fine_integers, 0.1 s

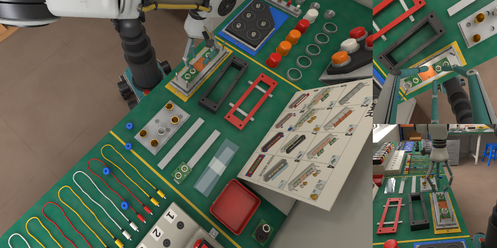R 361 125 882, 0 1 -100, -64 -77 0, 41, tips 0 -27 200, 23 13 200, -23 14 199. Base. Camera 756 -139 1483, -31 17 -93, 50 87 -1
36068,12531,88218,-29507,10622,12,4100,0,-2682,19986,2318,1343,19964,-2344,1357,19942,0,0,0

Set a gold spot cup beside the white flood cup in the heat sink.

39068,6007,88186,-29568,10636,-5,4083,0,-2688,19983,2280,1331,19956,-2358,1355,19936,7,27,-1
